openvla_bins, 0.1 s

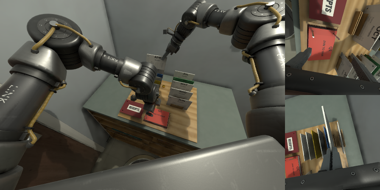R 145 -259 665, -41 46 79, 34 -73 60, 3. L 69 61 561, 25 35 90, 31 -91 27, 110. Base. Camera 611, 0 -63 -78

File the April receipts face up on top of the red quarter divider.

130 139 122 119 125 130 0 129 124 123 142 133 124 255 128 128 128
